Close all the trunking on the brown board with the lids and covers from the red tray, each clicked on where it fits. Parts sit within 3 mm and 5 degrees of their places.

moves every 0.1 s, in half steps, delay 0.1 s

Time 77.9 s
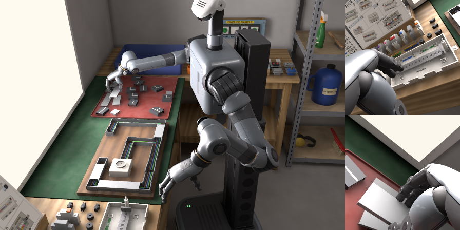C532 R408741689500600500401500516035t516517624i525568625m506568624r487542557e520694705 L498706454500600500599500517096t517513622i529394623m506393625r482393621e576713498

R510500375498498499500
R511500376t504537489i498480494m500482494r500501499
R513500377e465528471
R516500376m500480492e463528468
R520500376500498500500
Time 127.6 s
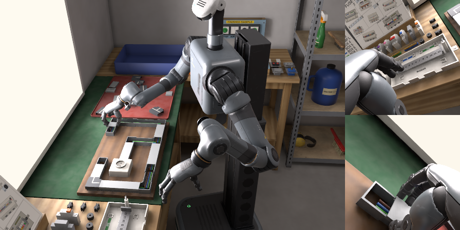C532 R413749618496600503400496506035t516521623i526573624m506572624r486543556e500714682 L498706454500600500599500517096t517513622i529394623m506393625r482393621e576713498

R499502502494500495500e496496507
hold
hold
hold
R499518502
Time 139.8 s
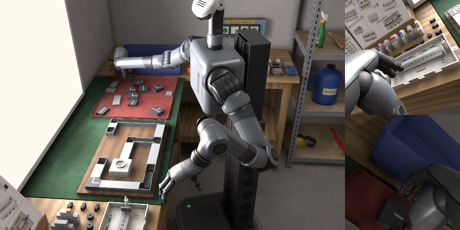C532 R415752764500600501517499599056t517511623i527583625m506583625r487540566e489696693 L498706454500600500599500517096t517513622i529394623m506393625r482393621e576713498

R502522501
hold
R500504500
hold
hold
Rt500503500i500497500m500497500
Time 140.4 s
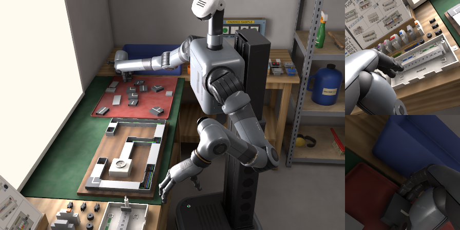C532 R415756764500600501517499599056t517511623i527583625m506583625r487540566e488697692 L498706454500600500599500517096t517513622i529394623m506393625r482393621e576713498

Rt500505500i500495500m500495500
Rt500505500m500495500
Rt500505500i500495500m500495500
Rt500504500i500495500m500495500
Rt500499500i500495500m500495500
Rt500505499i500498499m500497499
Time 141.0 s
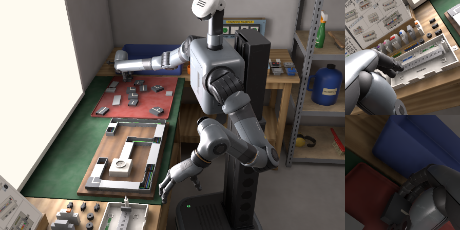C532 R415756764500600501517499599045t517516624i526577625m506577625r487540566e488697692 L498706454500600500599500517096t517513622i529394623m506393625r482393621e576713498

Rt501519497i499493499m500493498r500500498
Rt503533492i499487497m500488496r500500497
Rt503534491i499485497m500485495
R500496500t503534490i499482496m500483494r500500497
R500474500r500500497
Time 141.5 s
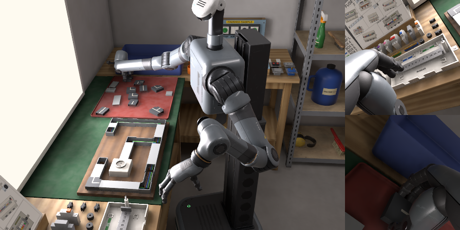C532 R415756764500600501517499599041t517518623i526576625m506576625r487540564e488697692 L498706454500600500599500517096t517513622i529394623m506393625r482393621e576713498

R501452494500498500500e521492520
R500440469500488500500m500483495r500500497
R501438440500480500500
R501454411500474500500
R499474387500468500500r500501498
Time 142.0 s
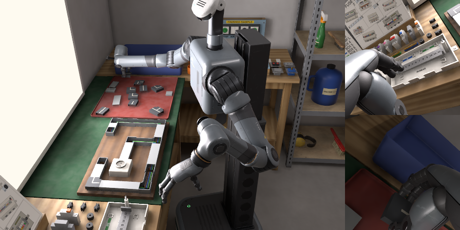C532 R414746759500600501511499599041t516518623i526575624m506576624r487540560e497697697 L498706454500600500599500517096t517513622i529394623m506393625r482393621e576713498

R498490376498464499500e554524500
R498496376498464499500e544520498
R498500376498462499500t504534490r500501498e536518496
R499502374498460499500e530516495
R497502373498460499500e523514494
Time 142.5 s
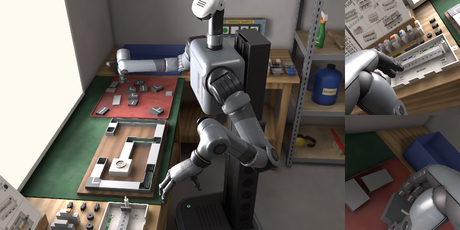C532 R414740725499600501477499597041t516518623i526576624m506576625r487542557e510703697 L498706454500600500599500517096t517513622i529394623m506393625r482393621e576713498

R497502373500460500500e515512492
R497502373500458500500e511510492
R497500373498458499500e504508493
R498500376498458499500e496508491
R498500376498458499500e489508490
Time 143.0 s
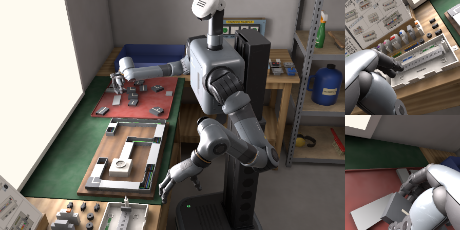C532 R413741690499600501442499582041t516518623i526576624m506576625r486542556e514706695 L498706454500600500599500517096t517513622i529394623m506393625r482393621e576713498

R496500375498458499500e483508489
R496500375498458499500e476508486
R499500374498460499500e471510483
R498500376499462502500e465512480
R498500376499462502500e462512474
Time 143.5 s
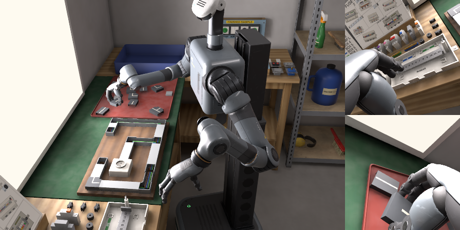C532 R413741656500600500415500553041t516518623i526576624m506576625r486542556e509709691 L498706454500600500599500517096t517513622i529394623m506393625r482393621e576713498

R498500376498464499500e456512467
R497502377498466499500e452512462
R497504382498468499500
R499506396498472499500t505534490r500501500
R501510415498478499500
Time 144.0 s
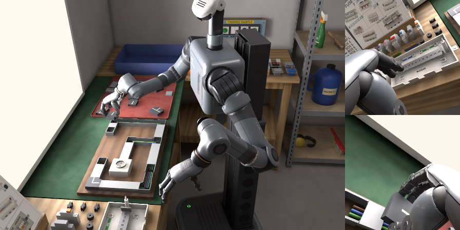C532 R412741623500600500403500523041t516518623i526576624m506576625r486542556e497712682 L498706454500600500599500517096t517513622i529394623m506393625r482393621e576713498

R500516437497488501500
R499518457499494502500
R500514478
hold
hold
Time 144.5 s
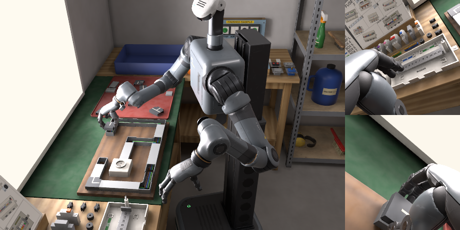C532 R412745607499600500401499512041t517518623i526576624m506575624r486543556e492715674 L498706454500600500599500517096t517513622i529394623m506393625r482393621e576713498

hold
hold
R505506498505498512500
R511510496511496523500
R511512496509498518500
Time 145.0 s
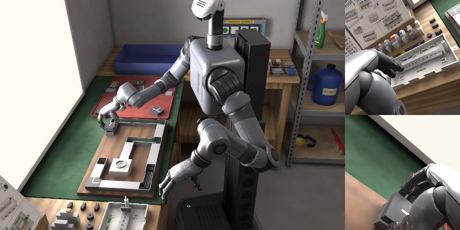C532 R412745607496600501401496511041t517518623i526576624m506575624r486543556e492715675 L498706454500600500599500517096t517513622i529394623m506393625r482393621e576713498

R504512500
R496508500
R491504500
R493502501499500497500
R497504501498500495500
